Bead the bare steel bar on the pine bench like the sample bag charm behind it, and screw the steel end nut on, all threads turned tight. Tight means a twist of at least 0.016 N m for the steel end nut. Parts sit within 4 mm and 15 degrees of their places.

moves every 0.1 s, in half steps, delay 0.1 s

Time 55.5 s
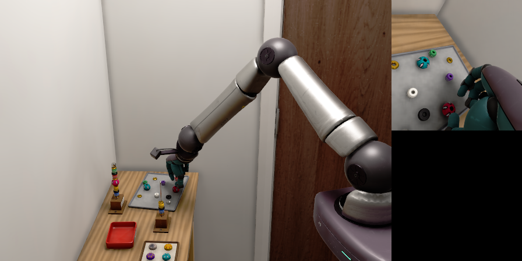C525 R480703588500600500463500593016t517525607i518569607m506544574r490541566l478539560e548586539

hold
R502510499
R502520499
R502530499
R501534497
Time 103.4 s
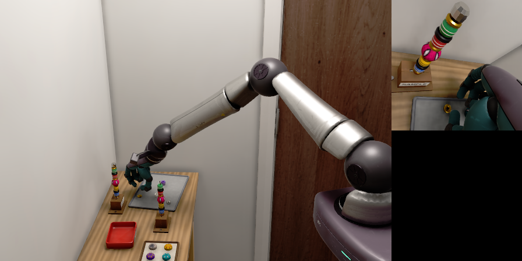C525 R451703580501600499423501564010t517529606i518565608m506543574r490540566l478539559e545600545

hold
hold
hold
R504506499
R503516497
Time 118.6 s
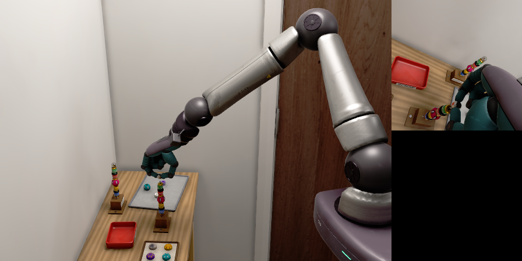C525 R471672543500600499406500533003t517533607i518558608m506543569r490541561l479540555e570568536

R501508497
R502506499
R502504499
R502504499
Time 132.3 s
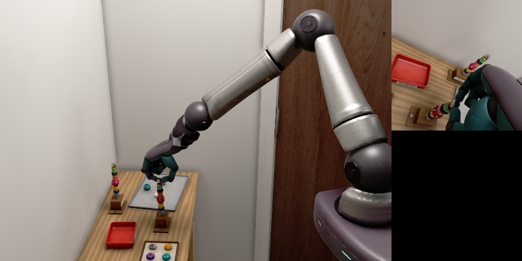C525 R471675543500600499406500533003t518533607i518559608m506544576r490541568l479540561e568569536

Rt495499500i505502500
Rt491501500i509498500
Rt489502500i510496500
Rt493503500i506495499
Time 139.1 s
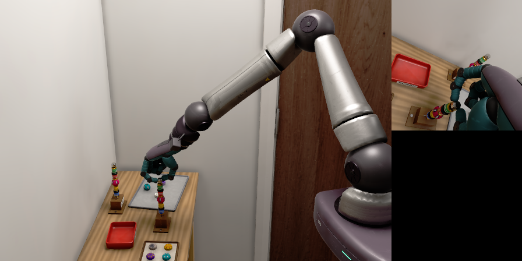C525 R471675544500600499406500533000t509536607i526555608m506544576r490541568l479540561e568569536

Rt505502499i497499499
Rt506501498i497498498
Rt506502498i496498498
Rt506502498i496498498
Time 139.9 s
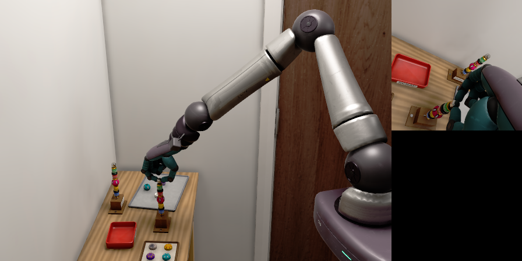C525 R471675544500600499406500533002t518534607i519558608m506544576r490541568l479540561e568569536

Rt500497499i499505500
Rt497498500i502503500
Rt493500500i506500500
Rt490502500i510497500
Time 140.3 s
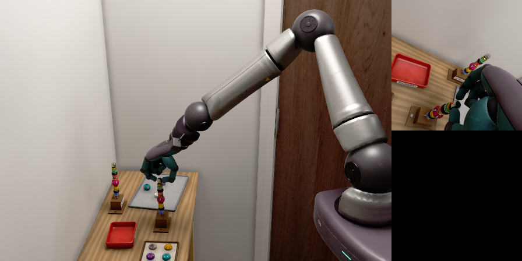C525 R471675544500600499406500533007t518531606i518562608m506544576r490541568l479540561e568569536

Rt490502500i508496500
Rt495503500i504496500
Rt500504500i499495499
Rt504506500i497494499
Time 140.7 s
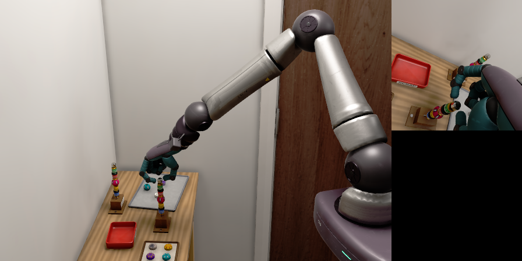C525 R471675544500600499406500533003t507533606i528559608m506544576r490541568l479540561e568569536

Rt504505500i496495499
hold
Rt503502499
Rt504502498i498498498
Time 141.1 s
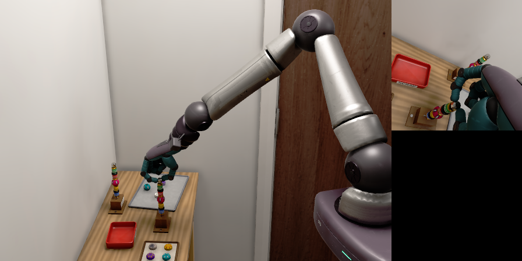C525 R471675544500600499406500533000t509536607i525556608m506544576r490541568l479540561e568569536

Ri497498498
Rt505502498i497498498
Rt505502499i497498499
Rt505502499i497498499
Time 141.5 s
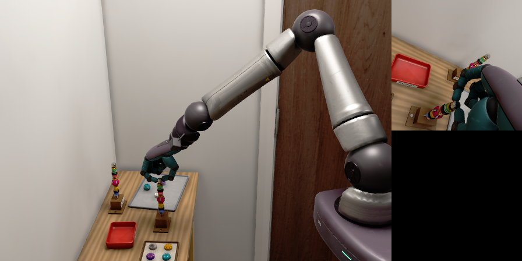C525 R471675544500600499406500533001t512535607i523557608m506544576r490541568l479540561e568569536

hold
Rt501499500i498500500
Rt501498500i500503500
Rt500497499i501505499
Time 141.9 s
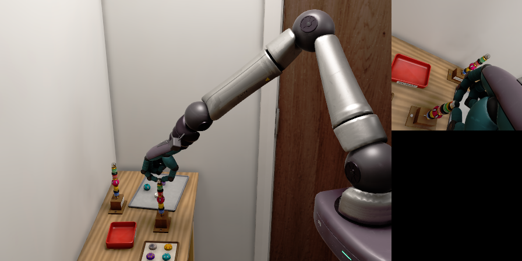C525 R471675544500600499406500533002t515534607i520558608m506544576r490541568l479540561e568569536

Rt499498499i502504499
Rt495499500i504501500
Rt493501500i507498500
Rt492502500i507496500
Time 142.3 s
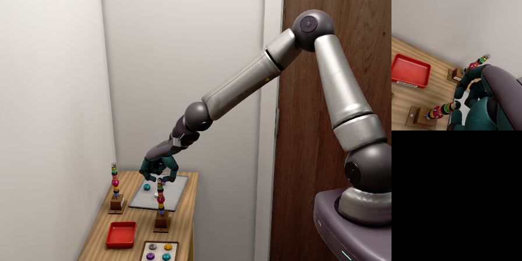C525 R471675544500600499406500533007t514531606i522562608m506544576r490541568l479540561e568569536

Rt495503500i504496500
Rt499504500i500496500
Rt503505500i497495499
Rt504506500i496494499
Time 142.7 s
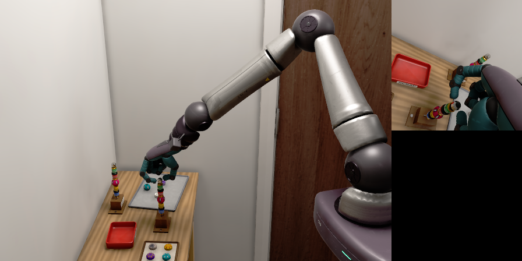C525 R471675544500600499406500533002t507534606i528558608m506544576r490541568l479540561e568569536

Rt504503499i497496499
Rt503502499
hold
Ri498498499
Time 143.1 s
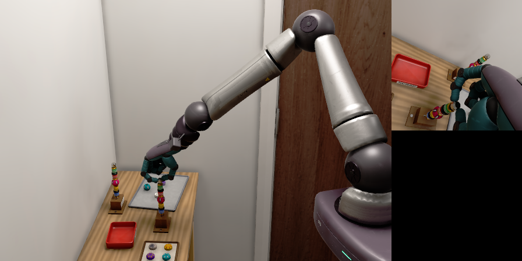C525 R471675544500600499406500533000t509536607i526555608m506544576r490541568l479540561e568569536

Rt503503499
hold
hold
Rt503503499
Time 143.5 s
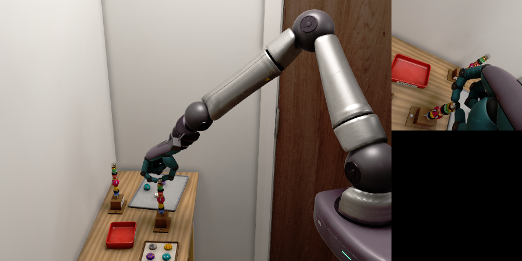C525 R471675544500600499406500533000t510536607i525556608m506544576r490541568l479540561e568569536

hold
Rt501502499i499498499
Rt499499499i501502499
Rt497498499i502504499
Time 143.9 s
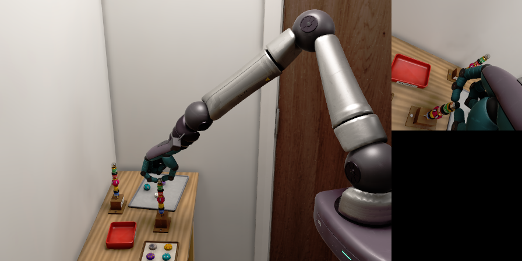C525 R471675544500600499406500533000t511535607i525556609m506544576r490541568l479540561e568569536

Rt499497500
Rt502497500i499504500
Rt506498500i495503500
Rt508498500i493503501
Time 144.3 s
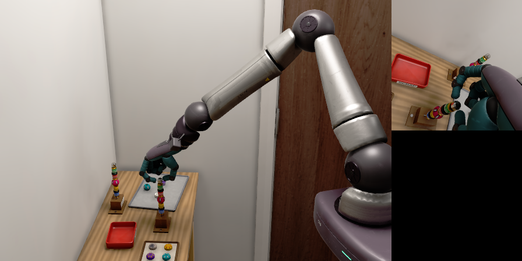C525 R471675544500600499406500533005t510533606i526560608m506544576r490541568l479540561e568569536

Rt499500500i501500500
Rt500499500i499501500m500500499
Rt502498500i497502500m500499498r500500498l500499499
Ri495502500
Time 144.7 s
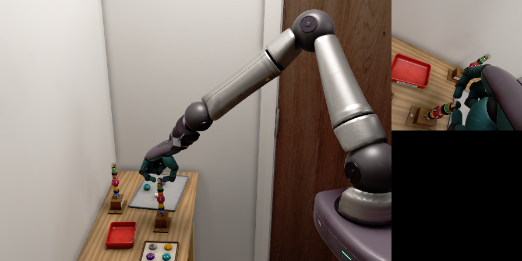C525 R471675544500600499406500533007t513532606i523562608m506544576r490541568l479540561e568569536

hold
Ri498500500l500500499
Ri499500500
hold
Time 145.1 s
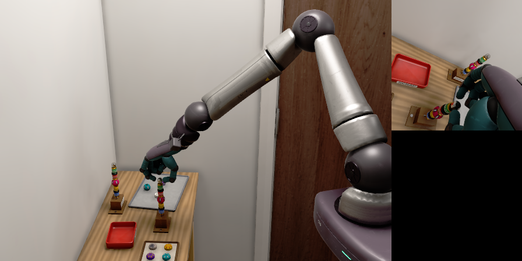C525 R471675544500600499406500533009t517530606i518564608m506543574r490541566l479539560e568569536

hold
Rt500505500i501495500
hold
Ri501495500
Ri500495500
Rt500498499i500498499
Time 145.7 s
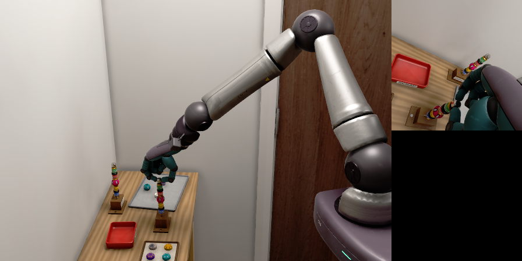C525 R471675544500600499406500533003t517533607i518560608m506543574r490541566l479539560e568569536

Rt500501498i500497497m500500498r500500499l500500499
Rt501504497i501496496m500500497r500500497l501500497
Rm500500497
Rt501505498i501495499m500500497r500500497
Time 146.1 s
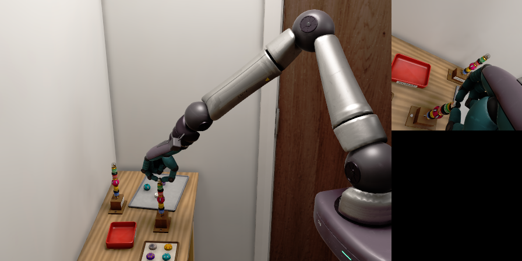C525 R471675544500600499406500533003t517533606i518558607m506543573r490541565l479539559e568569536

Rm500500497r500500497l501500498
Rt500502499i500497500m500500497l500500498
Rt500501499m500500497r500500497l500500498
Ri500498499m500500497r500501498l500501498
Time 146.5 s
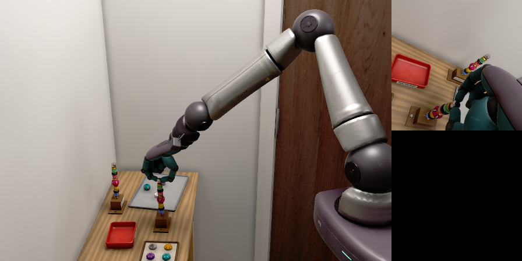C525 R471675544500600499406500533002t518533606i519558608m507543569r490540561l479540556e568569536

Rm500501498
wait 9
Rt501505498i501496498m500500501r500500501l500500501
Rt500499500i500503500m500500502r500500502l500500502
Rt500498500i501505500m500500503r500500503
Rt496498500i503504500m500500503l500499502
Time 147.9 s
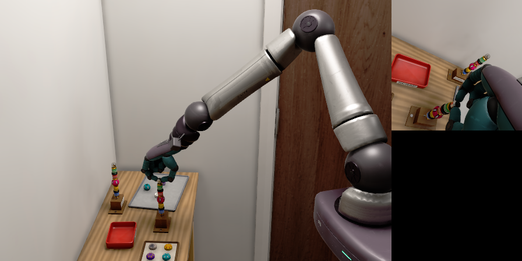C525 R471675544500600499406500533003t518533606i519559607m507544567r491541560l479541555e568569536

Rt493499500i507501500m500500503r500500502l501499502
Rt490501500i509497500r500499502
Rt492503500i507496500m500500502
Rt497504499i502495499r500500502l500500501
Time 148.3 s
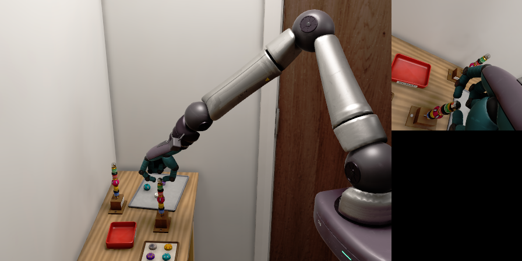C525 R471675544500600499406500533006t511532606i525562607m507544570r491541563l479540557e568569536

Rt503507498i497493498
Rt506509498i495491497m500500501l500500501
Rt507506499
Ri496494498r500500501l500500501
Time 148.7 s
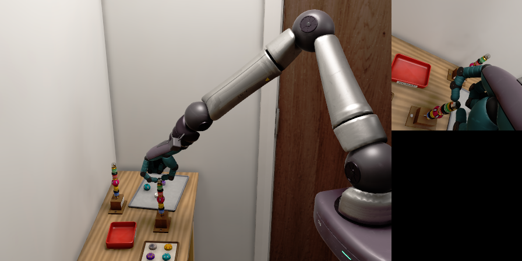C525 R471675544500600499406500533000t509537605i527556607m507544572r491541565l479540558e568569536

Ri496494497
Rt506505497i495494496m500500501
Rt507506497i496494496
Rt507506496i496494496
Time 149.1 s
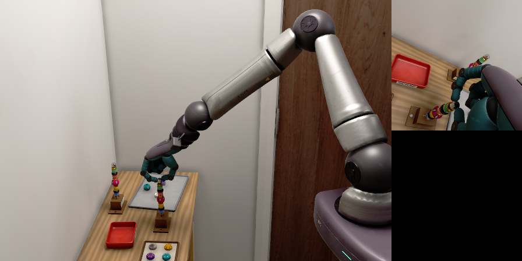C525 R471675544500600499406500533000t512535607i525556608m507544572r491541566l479539559e568569536

Rt507507496i497494496
hold
Rt504508495
Rt501500500i499501500
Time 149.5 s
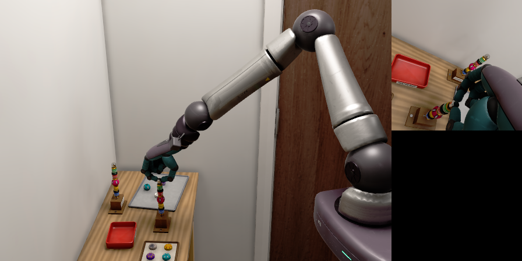C525 R471675544500600499406500533002t518534607i519558608m506544573r491541566l479539559e568569536

Rt501498499i499504500
Rt500497500i499505500
R501500497t498498500i501504500
Rt493499500i505501500
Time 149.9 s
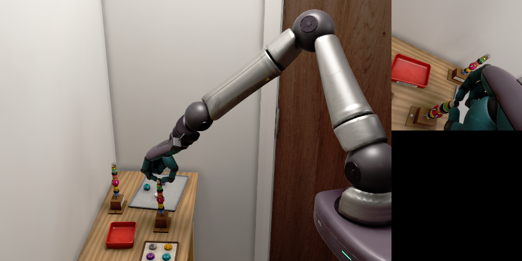C525 R471675544500600499406500533005t520532606i518561608m507544573r491541566l479539559e568569536

Rt489501500i509498500
Rt489502500i509496500
Rt494503500i505495499
Rt500506499i499494498
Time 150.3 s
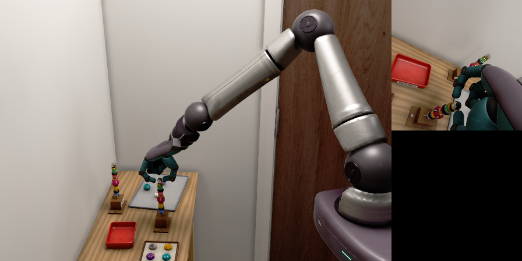C525 R471675543500600499406500533005t510532606i527561608m507544573r491541566l479539559e568569536

Rt505509498i495492497
Rt506509497i495492497
Rt506506498
Rt506505498i496494497
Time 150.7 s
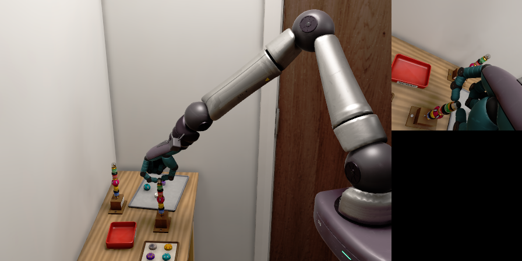C525 R471675543500600499406500533000t509537606i526556607m507544573r491541566l479539559e568569536

Rt507505497
Ri496494496
Rt506506496i497494496
Rt506507496i497494496
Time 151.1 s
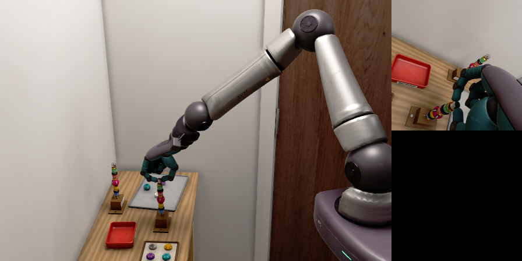C525 R471675543500600499406500533001t514535607i524557608m507544573r491541566l479539559e568569536

Ri497494496
Rt505508496
hold
Rt502499499i499502500
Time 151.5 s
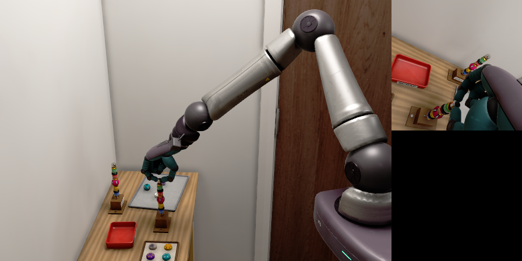C525 R471675543500600499406500533002t518534607i519558608m507544573r491541566l479539559e568569536

Rt501497499i499505500
Rt499497499i500505500
Rt496499500i504503500
Rt491501500i508499500
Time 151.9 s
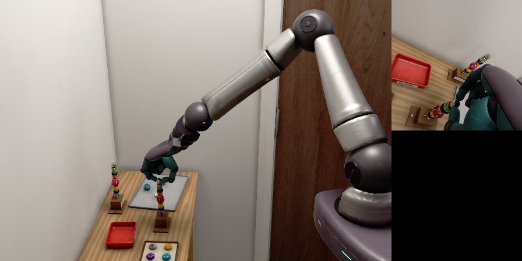C525 R471675543500600499406500533006t519532605i518562608m507544573r491541566l479539559e568569536

Rt489502501i510496500
Rt492503500
Rt497504500i501494499
Rt503508498i496492497
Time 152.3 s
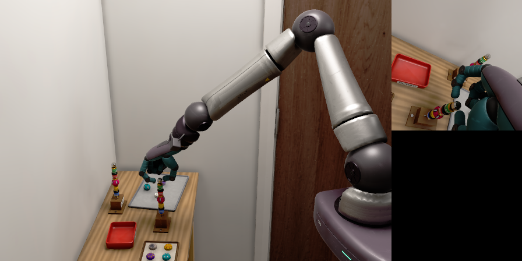C525 R471675543500600499406500533004t508533606i528560608m507544573r491541566l479539559e568569536

Rt506509498i494491497
Rt506506498
Rt507505498
Ri497494496
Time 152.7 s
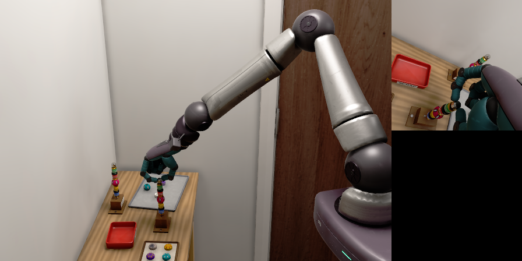C525 R471675543500600499406500533000t509536607i525556608m507544573r491541566l479539559e568569536

Rt507506496i497494496
Ri496494496
Rt506507496
Rt506508496i497494496
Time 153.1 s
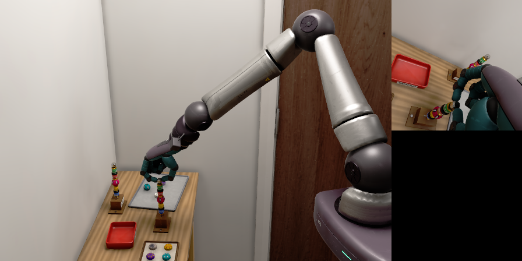C525 R471675543500600499406500533002t514534607i523557608m507544573r491541566l479539559e568569536

hold
Rt504508496
Rt501499499i499501499
Rt501498499i499504500
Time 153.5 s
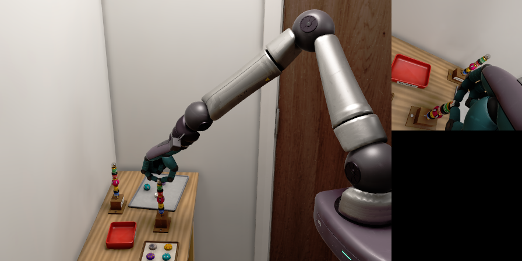C525 R471675543500600499406500533002t519534607i519558608m507544573r491541566l479539559e568569536

Rt500497499i499505500
Rt497498500i501504500
Rt493500500i506501500
Rt489502501i509498500
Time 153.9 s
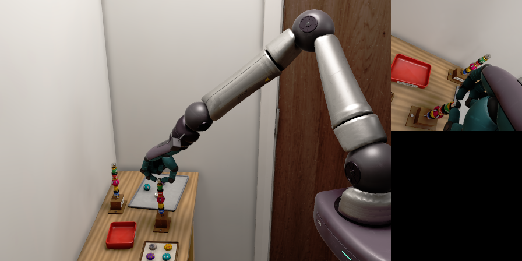C525 R471675543500600499406500533007t519531605i519562607m507544573r491541566l479539559e568569536

Rt490503500i509496500
Rt495504500i504495500
Rt501506499i498493498
Rt506509498i495491497
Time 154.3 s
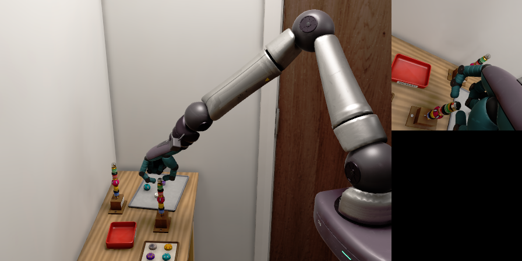C525 R471675543500600499406500533003t507534606i529559608m507544573r491541566l479539559e568569536

Rt507507498i495492497
Rt506505498
Rt506505497
Rt506506497i496494496
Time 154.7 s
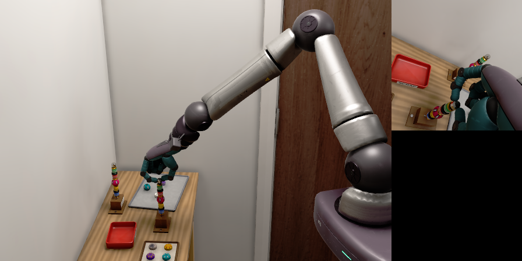C525 R471675543500600499406500533000t511536607i526556608m507544573r491541566l479539559e568569536

Rt506506496
Rt506506496i496494496
Rt506507496i496494496
Rt506507496
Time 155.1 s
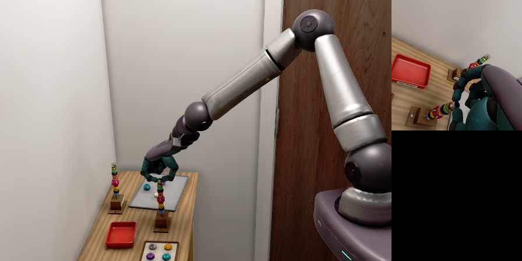C525 R471675543500600499406500533001t514534607i523557608m507544573r491541566l479539559e568569536

Rt505508496
Rt502500499i499500500
Rt501499499i500503500
Rt500498499i499505500
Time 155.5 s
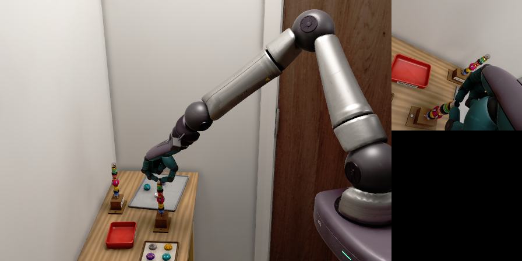C525 R471675543500600499406500533002t519534607i518558608m507544573r491541566l479539559e568569536

Rt499498500i501504500
R502500499t494499500i504502500
Rt490500500i508499500
Rt489502500i510496500
